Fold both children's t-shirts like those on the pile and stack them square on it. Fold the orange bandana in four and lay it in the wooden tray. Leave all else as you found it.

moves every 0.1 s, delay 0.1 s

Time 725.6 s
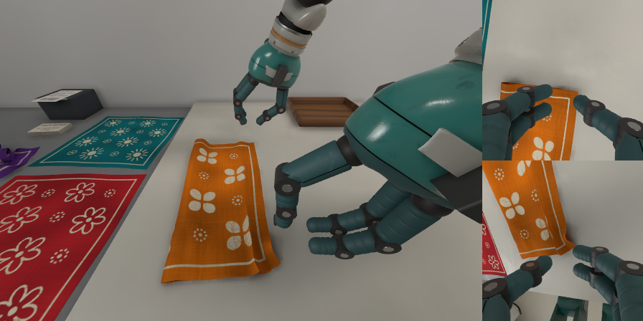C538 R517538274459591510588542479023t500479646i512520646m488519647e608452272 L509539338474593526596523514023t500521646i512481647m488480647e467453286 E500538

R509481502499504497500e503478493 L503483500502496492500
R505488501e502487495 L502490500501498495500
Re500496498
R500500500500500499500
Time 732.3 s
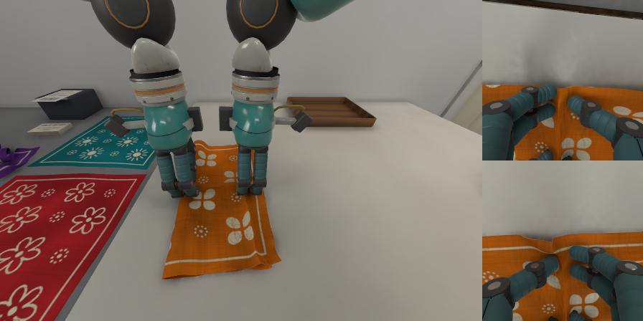C538 R504556305495600496506496400009t500488642i512514645m488514645e570463290 L479556302505600496495504600010t500513643i512487645m488486645e426444288 E500538

Rt500503500 Lm500504499
Rt500500501i500498500m500499500 Lt500497500i500503500m500503500
Ri500500501m500500501 Lt500499500
Rt500499501 Lt500500501
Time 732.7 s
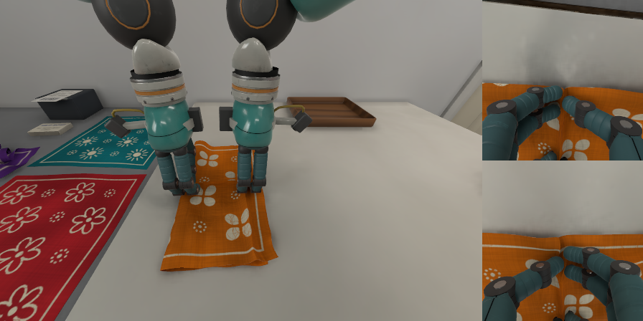C538 R504556305495600496506496400000t500492642i512509644m488509644e570463289 L479556302505600496495505600000t500508642i512492644m488491644e426445288 E500538

Rt500499501
Rt500500501i500499500m500499500 Li500501500
Rt500504499i500496499m500496499 Lt500497499i500503500m500502500
Rt500506498i500495499m500495498 Lt500495498i500504499m500504499
Rt500507497i500494498m500494498 Lt500493497i500506498m500506498
Rt500507497i500495498m500494498 Lt500492497i500506498m500506498
R500501500i500495498 Li500507498
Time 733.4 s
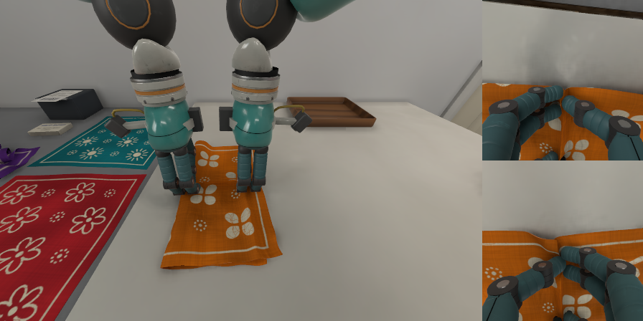C538 R504556305495600496506496400000t500495642i512506644m488507644e570463289 L479556302505600496495505600000t500508643i512493645m488492644e426445288 E500538

Ri500496499m500494498 L500501500m500506498
hold
Ri500496499 Lt500492496i500507497
Rt500506498m500494498 Lt500491496
hold
Ri500496499
Rt500507497i500495499m500493498
hold
R500499500t500507497m500492497 L500499500
R500495500t500508497i500495498 L500496500
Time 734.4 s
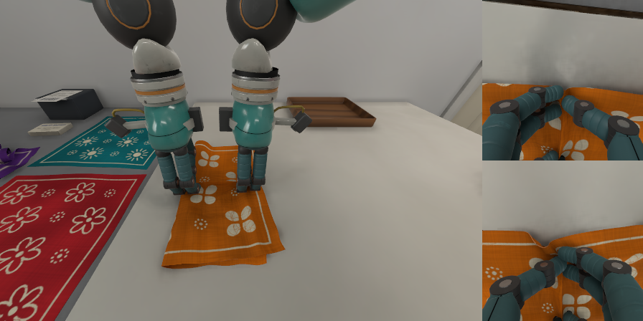C538 R504556305495600496506496400000t500496643i512503644m488506645e570463290 L479556302505600496495505600000t500508643i512493645m488492645e426445288 E500538

R500492500 L500492500
R500490500m500491496 L500490500
R500489500t500508496 L500489500i500508497
R500488500 L500488500m500507497
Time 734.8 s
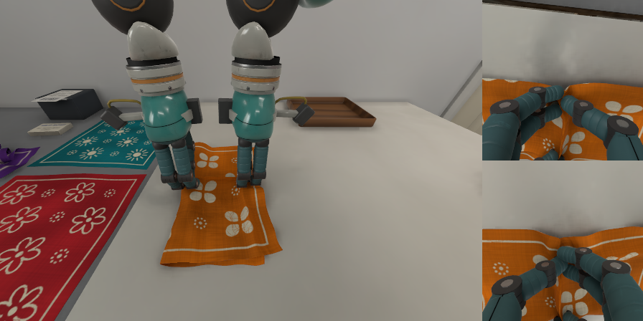C538 R504552305495600496506496400000t500497643i512502644m488507645e570461289 L479552302505600496495504600000t500507643i512493645m488493645e425443287 E500538

R500486500 L501486500
R500485500 L501485501
R500485500 L500486500m500507498
R501487499 L500486500
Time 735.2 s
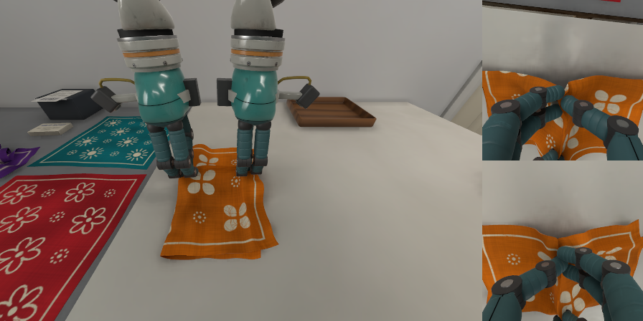C538 R504546305495600496506496400000t500497643i512502644m488507645e571457289 L480546302505600496495504600000t500507643i512494645m488493644e423439286 E500538

R500488499 L500487500
R500488500 L500489500t500491496
R500490500 L500490500
R500492500 L500491501
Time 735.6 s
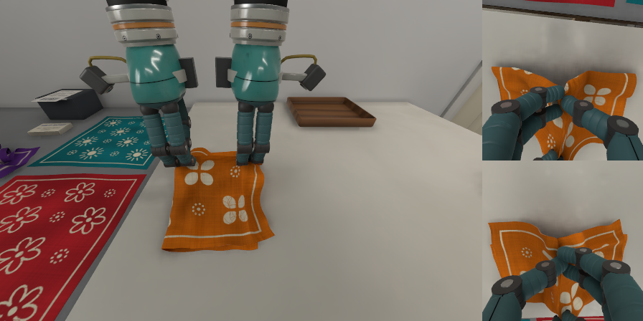C538 R504541305495600496506496400000t500497643i512502644m488507645e573454288 L479540302505600496495504600000t500507643i512494645m488493645e422436284 E500538

R500494500 L500494500
hold
L500500500i500508497m500507497
hold
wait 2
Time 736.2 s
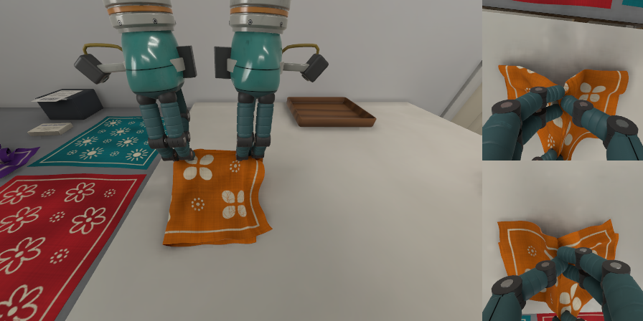C538 R504539305495600496506496400000t500497643i512502644m488507645e573453288 L479538302505600496495504600000t500507643i512494645m488493645e421434283 E500538

hold
R500495500 L500495500
R500489500 L500490500500499499500
R501486499 L500486500
R501487498 L500486500500500500500
